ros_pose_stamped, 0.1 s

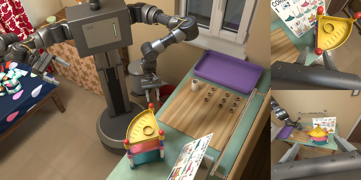R 489 -248 671, 42 74 -53, 87 -49 0, 110. L 544 170 365, 52 -9 -85, -18 -98 0, 46. Base. Camera 1391 -64 1444, -66 11 -75, 27 96 -10
right_pose: {position: {x: 0.4886, y: -0.2485, z: 0.6711}, orientation: {x: -0.756, y: -0.440, z: -0.417, w: 0.244}}
right_gripper: {position: 0.1100}
left_pose: {position: {x: 0.5438, y: 0.1704, z: 0.3652}, orientation: {x: 0.958, y: -0.088, z: 0.273, w: 0.024}}
left_gripper: {position: 0.0460}
base: {forward: 0.0000, left: 0.0000, turn_left: 0.000}

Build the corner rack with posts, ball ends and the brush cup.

right_pose: {position: {x: 0.4880, y: -0.2477, z: 0.6713}, orientation: {x: -0.756, y: -0.441, z: -0.417, w: 0.244}}
left_pose: {position: {x: 0.5393, y: 0.2186, z: 0.3811}, orientation: {x: 0.960, y: -0.051, z: 0.273, w: 0.014}}
